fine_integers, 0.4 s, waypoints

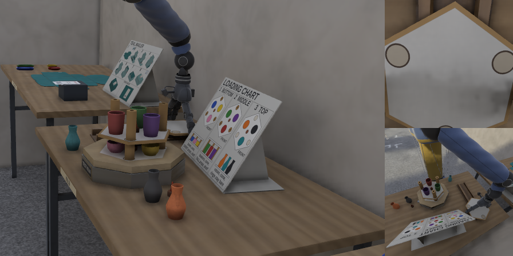R 933 110 36, -1 0 -100, 6 100 0, 152, tips 0 -119 157, 15 119 160, -15 117 161. Base. Camera 151 -1544 507, 44 86 -25, 90 -44 7
93289,11046,3559,-996,-31314,31,15230,0,-11905,15654,1517,11866,16006,-1517,11743,16061,0,0,0

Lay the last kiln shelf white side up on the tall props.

93303,11068,1945,-1009,-31357,28,15230,0,-11896,15661,1517,11818,15958,-1517,11809,15982,-2,5,-1
